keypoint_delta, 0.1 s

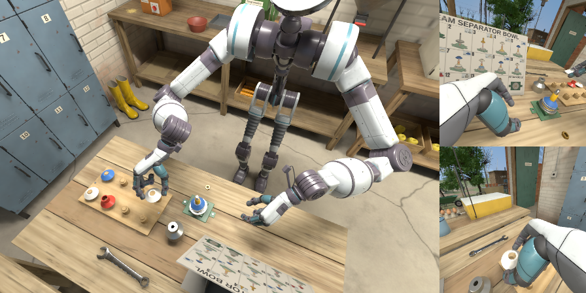R -231 733 342, 9 82 -56, -98 -4 -21, 35, tips 21 19 153, 21 94 155, 9 54 83. L 125 806 310, -64 71 29, 41 0 91, 19, tips 21 -30 153, 22 -85 155, 9 -54 93. Base. Camera 899, 2 79 61, 100 -2 0

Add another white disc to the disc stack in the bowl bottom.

R553502501495499504525501504t500504500i500496499m500500501 L500499500t500500500i500500500m500500500 B500500500
